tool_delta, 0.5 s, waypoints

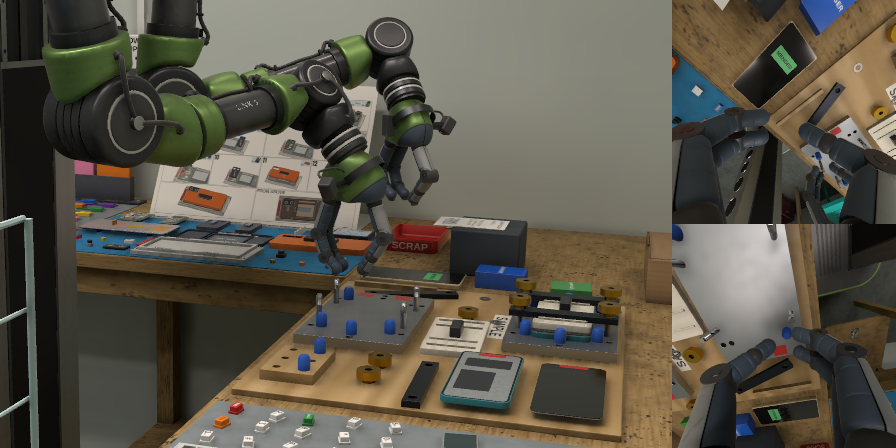R 30 340 1428, 0 100 0, -92 0 40, 18, tips 0 -18 145, 12 17 147, -12 17 147. L 112 282 1590, 0 100 0, 47 0 -88, 28, tips 0 23 129, 12 -22 130, -12 -22 130. Base. Camera 411, 1 20 98, 100 -3 0

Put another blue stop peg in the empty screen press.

R691457497500500500501t500500500i500501500m500500500 L500500500500500500501t500500500i500500500m500500500 B500500500
